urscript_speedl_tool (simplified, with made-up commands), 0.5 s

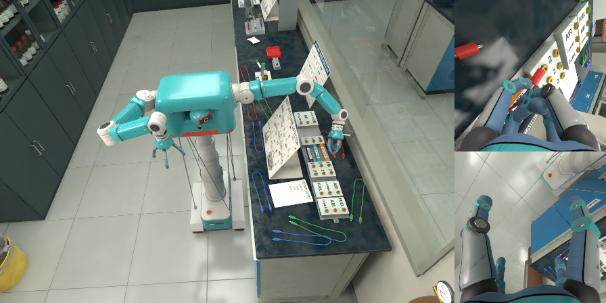R -373 1040 935, 0 100 0, 100 0 3, 126, tips 0 -73 123, 72 0 123, 0 72 123, -72 0 123. L 501 1306 1125, -20 71 -68, 33 -60 -73, 0, tips 0 -15 99, 6 0 123, 0 15 77, -10 0 123. Base. Camera 2226, -6 74 67, 100 8 0

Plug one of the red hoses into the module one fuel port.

right: speedl(in_tool([0.000, 0.000, 0.000, 0.00, 0.00, 0.00]), a=5)
right: rq_move(0)
right: set_thumb([0.000, 0.000, 0.000])
right: set_index([0.000, 0.000, 0.000])
right: set_middle([0.000, 0.000, 0.000])
right: set_ring([0.000, 0.000, 0.000])
left: speedl(in_tool([-0.163, 0.107, 0.136, 0.01, -0.20, -0.74]), a=5)
left: rq_move(255)
left: set_thumb([0.000, 0.000, 0.000])
left: set_index([0.000, 0.000, 0.000])
left: set_middle([0.000, 0.000, 0.000])
left: set_ring([0.000, 0.000, 0.000])
set_base([0.000, 0.000, 0.000])
